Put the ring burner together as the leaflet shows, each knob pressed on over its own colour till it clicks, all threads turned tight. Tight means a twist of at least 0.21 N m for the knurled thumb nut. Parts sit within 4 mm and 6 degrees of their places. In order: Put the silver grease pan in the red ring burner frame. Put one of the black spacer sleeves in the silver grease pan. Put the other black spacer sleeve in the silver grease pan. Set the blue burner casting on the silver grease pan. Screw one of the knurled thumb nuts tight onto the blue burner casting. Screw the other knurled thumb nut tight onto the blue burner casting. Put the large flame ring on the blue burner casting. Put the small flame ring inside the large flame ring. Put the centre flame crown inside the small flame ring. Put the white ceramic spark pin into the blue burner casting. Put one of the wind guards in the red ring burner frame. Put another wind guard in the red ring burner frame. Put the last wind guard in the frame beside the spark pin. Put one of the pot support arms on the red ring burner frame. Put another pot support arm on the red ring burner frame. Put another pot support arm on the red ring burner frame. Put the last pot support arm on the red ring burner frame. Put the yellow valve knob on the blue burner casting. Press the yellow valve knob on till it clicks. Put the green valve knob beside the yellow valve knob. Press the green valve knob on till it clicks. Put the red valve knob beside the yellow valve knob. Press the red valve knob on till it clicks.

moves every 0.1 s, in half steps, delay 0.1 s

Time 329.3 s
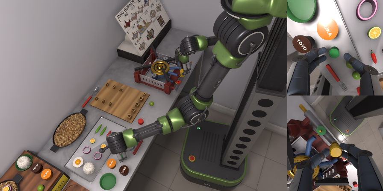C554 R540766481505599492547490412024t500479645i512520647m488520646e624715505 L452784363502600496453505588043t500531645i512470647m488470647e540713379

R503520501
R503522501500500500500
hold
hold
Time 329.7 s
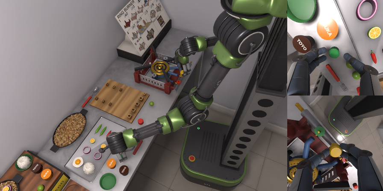C554 R540769481506599490547488413024t500479645i512520647m488520646e625715504 L452784363502600496453505588043t500531645i512470647m488470647e540713379

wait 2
Rt500504499i500496499m500497499
Rt500501500i500499500m500500501
R503492501t500498500i500502500m500502500
R503482501501500502500t500497500i500503500m500503500
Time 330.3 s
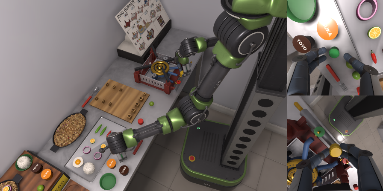C554 R540770481506599490547488413025t500478645i512521647m488521647e625715504 L452784363502600496453505588043t500531645i512470647m488470647e540713379

R503472501506500504500t500496500i500504500m500504500
R503466501510500509500m500503500
R503472501510500509500i500504500
Rt500499500m500502500
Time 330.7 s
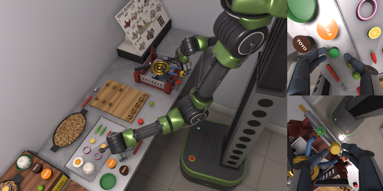C554 R540766481504600493547493412033t500475645i512524647m488524647e625715505 L452784363502600496453505588043t500531645i512470647m488470647e540713379

Rt500499500
Ri500500499
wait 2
Rt500508500i500491500m500491500
R502500499499500498500t500511500i500489500m500488500
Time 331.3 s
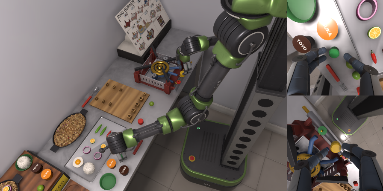C554 R540764482502600496547495412035t500474645i512526646m488526647e625715506 L452784363502600496453505588043t500531645i512470647m488470647e540713379

Rt500511500i500489500m500488500
Rt500503499i500497499m500497499
Rt500516494i500487496m500487495
Rt500503500i500497500m500498500
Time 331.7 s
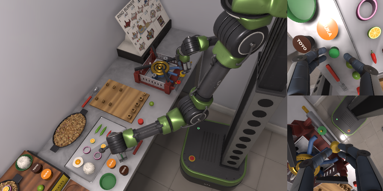C554 R540764481503600495547494412011t500486644i512514645m488514646e625715506 L452784363502600496453505588043t500531645i512470647m488470647e540713379

Rt500514494i500489496m500488496
Rt500496503i500502502m500502502
Rt500506498i500494498m500494498
Rt500515492i500486494m500487494
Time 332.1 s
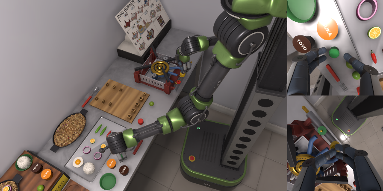C554 R540764481503600495547494412000t500492643i512509645m488508645e624715506 L452784363502600496453505588043t500531645i512470647m488470647e540713379

Rt500500501i500499500m500499500
R503500501t500492504i500506503m500506503
R503504501
R503512501
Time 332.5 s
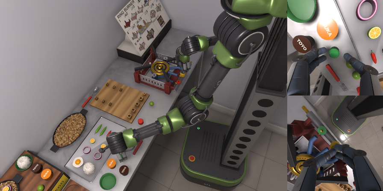C554 R540764481503600495547494412000t500492644i512508645m488507645e624715506 L452784363502600496453505588043t500531645i512470647m488470647e540713379

R503520501
R503526501
R503530501
R503536501i500501501m500501501
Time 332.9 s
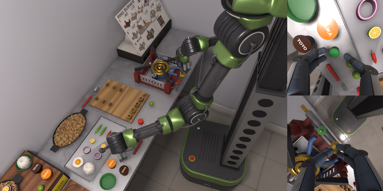C554 R540766481502600495547495412005t500488645i512510645m488510646e625715506 L453784363502600496453505588043t500531645i512470647m488470647e540713379

R503540501m500501501
R503542501t500504499i500498500m500498500
R503544501
hold
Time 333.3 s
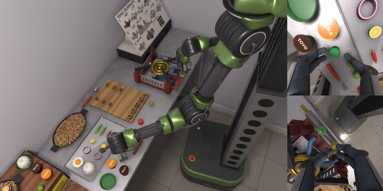C554 R540766481501600496547495412005t500488644i512510644m488510645e625715506 L453784363501600496453504588043t500531645i512470647m488470647e540713379

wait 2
R503530501t500502500i500500501m500500501 L499508503499498498500t500495500i500505500m500505500
R503516501t500494501i500508502m500508502 L499518503498498496500
R503500501t500485501i500516502m500517502 L499526503t500495500i500505500m500505500
R503482501t500481501i500519502m500520502 L501528502t500495500i500505500m500505500
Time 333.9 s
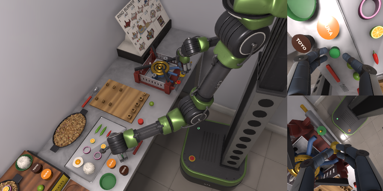C554 R540766481502600495547495412011t500484644i512511644m488511644e625716506 L453786363503600495453506588035t500526645i512474646m488475647e539713379

R504458505500502500500t500484501i500522503m500522503 L503520501t500495500i500505500m500505500
R507440517500506500500t500492500 L504510500t500495500i500505500m500505500
R511434552503520501500i500505500m500504500 Lt500495500i500505500m500505500
R513436590504536500500i500499500 Lt500501500i500505500m500500499
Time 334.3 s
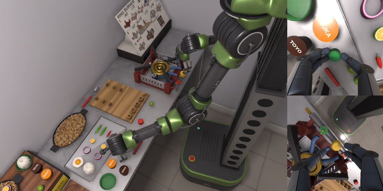C554 R540759484502600495544495411046t500469645i512532647m488532647e625715505 L453789363503600495452506588026t500522646i512479647m488478647e539713379

R514442619505548502500i500498500m500498500 Li500505500
R515446637505554502500 Lt500495498i500503499m500505499
R517448642505556502500 Lt500488496i500505498m500508498
R517448647505558502500 L503498501t500490497i500503498m500507499
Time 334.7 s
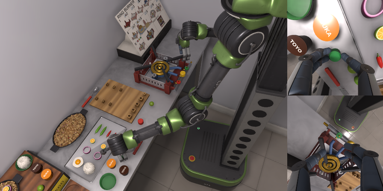C554 R542750504500600497519497402045t500468645i512530646m488530647e628715498 L453789363503600495452506588024t500522645i512481647m488479646e539713379

R519448646507558501500 L503482501t500490497i500504498m500507498
R519450646507558501500 L506462504i500505498m500508498
R517450647506558504500 L522434521500504500500i500506498
R517452647506558504500 L544416545500510500500
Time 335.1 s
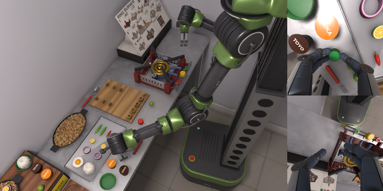C554 R543743524499600499491499400044t500468645i512530646m488530647e624716492 L453785364503600495453506588024t500520645i512481646m488479647e540713379

R517462642506554504500 L574424575500516500500
R518478627505550502500 L597444599500520500500t500490497i500507498m500510497
R514498592503536503500 L614462613500522500500t500489497i500508498m500511497
R509510553503520501500 L621472621502522499500t500488496i500509497m500512496
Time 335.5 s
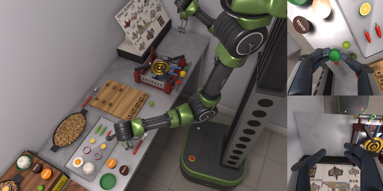C554 R545738545497600501463500407044t500468645i512530646m488530647e611718491 L464775375502600495460506591023t500520645i512481646m488479647e551717384

R505512522 L621476621502522499500
L621476621502524499500
L620478619502524499500
L621478621502524499500
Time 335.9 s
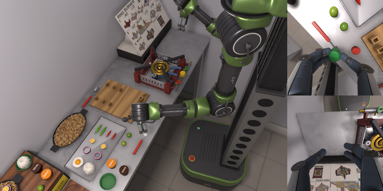C554 R546739549496600502458501409044t500468645i512530646m488530647e608718491 L483771395501600494472506596023t500520645i512482646m488479647e570719390

L619478622502524499500
L618478624502524499500
R502500499 L613478627503524501500
L608478631502524499500
